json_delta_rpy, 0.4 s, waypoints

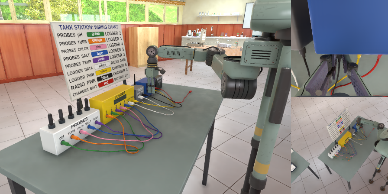R 722 -246 52, -1 0 -100, 0 -100 0, 12. Base. Camera 199 833 436, 44 -83 -34, -88 -47 0

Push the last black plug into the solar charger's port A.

{"arm": {"position": {"x": 16.2, "y": -0.4, "z": 0.0}, "rotation": {"roll": -0.2, "pitch": -0.6, "yaw": 0.0}, "grip": 0.00}, "base": {"forward": -0.2, "left": 0.1, "turn_left": 0.0}}
